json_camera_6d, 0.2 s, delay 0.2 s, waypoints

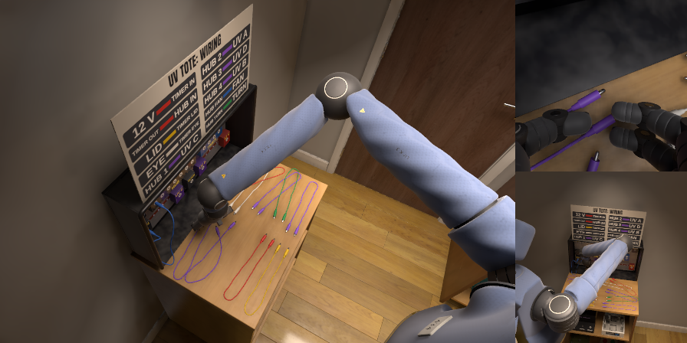R -176 177 1264, -18 27 95, 81 -50 30, 19, tips 0 -22 159, 15 20 160, -15 20 160. Base. Camera 1132, 7 -61 -79
{"arm": {"position": [-0.176, 0.177, 1.264], "rotation": [-0.555, -0.822, 0.128, 0.812, -0.501, 0.300], "gripper": 0.019, "thumb": [0.000, -0.022, 0.159], "index": [0.015, 0.020, 0.160], "middle": [-0.015, 0.020, 0.160]}, "base": [0.000, 0.000, 0.000]}

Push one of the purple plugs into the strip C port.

{"arm": {"position": [-0.177, 0.180, 1.268], "rotation": [-0.548, -0.827, 0.126, 0.816, -0.496, 0.295], "gripper": 0.020, "thumb": [0.000, -0.022, 0.159], "index": [0.015, 0.020, 0.160], "middle": [-0.015, 0.021, 0.160]}, "base": [0.000, 0.000, 0.001]}
